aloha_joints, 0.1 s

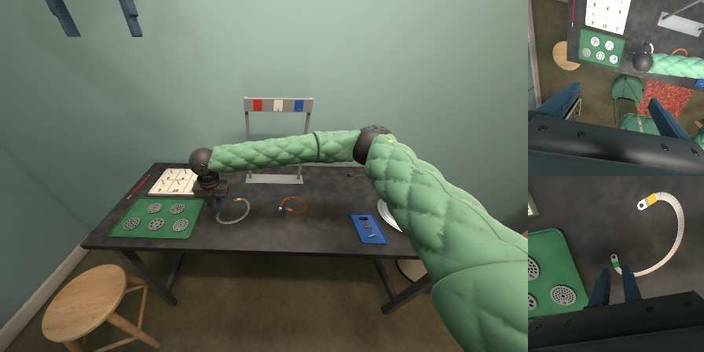R joints 87 10 -96 107 85 -85 -85, 589 202 49, 0 0 -100, 5 -100 0, 19. L joints -6 136 34 110 141 -92 39, 559 316 569, 0 0 -100, 0 -100 0, 110. Torso joints 588. Camera 147 7 559, 78 2 -62, 3 -100 0
[-0.105, 2.373, 0.601, 1.927, 2.454, -1.603, 0.674, 1.00, 1.526, 0.172, -1.671, 1.869, 1.485, -1.483, -1.488, 0.18, 0.588]

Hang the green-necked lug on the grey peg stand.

[-0.105, 2.373, 0.601, 1.927, 2.454, -1.603, 0.674, 1.00, 1.521, 0.172, -1.673, 1.870, 1.480, -1.478, -1.495, 0.18, 0.588]
